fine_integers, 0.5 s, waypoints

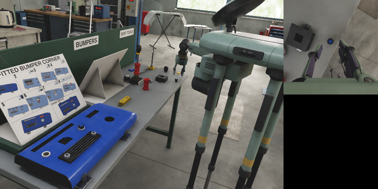R 610 -317 86, 20 -20 -96, -71 -71 0, 50. Base. Camera -306 1137 626, 60 -69 -41, -72 -69 9
60973,-31657,8647,27757,-11470,4021,4997,0,0,0

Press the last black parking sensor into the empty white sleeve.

61176,-31708,8080,27724,-11422,4092,4997,0,4,3
